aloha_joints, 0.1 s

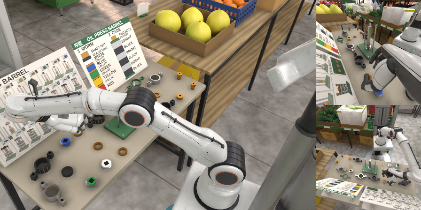R joints -14 52 56 -82 132 129, 695 -20 78, 23 -45 -86, -88 -47 1, 28, tips 23 32 154, 24 101 156, 9 62 105, -14 57 94, -30 55 85. Torso joints 406. Base. Camera 73 635 959, 27 -69 -67, -91 -41 6
[-0.247, 0.907, 0.979, -1.436, 2.312, 2.246, 0.21, 0.023, 0.032, 0.154, 0.024, 0.101, 0.156, 0.009, 0.062, 0.105, -0.014, 0.057, 0.094, -0.030, 0.055, 0.085, 0.406, 0.000, 0.000, 0.000]

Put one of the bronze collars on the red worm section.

[-0.273, 0.924, 1.034, -1.410, 2.197, 2.394, 0.21, 0.023, 0.032, 0.154, 0.024, 0.100, 0.156, 0.009, 0.062, 0.105, -0.014, 0.057, 0.094, -0.030, 0.056, 0.084, 0.406, 0.000, 0.000, 0.000]
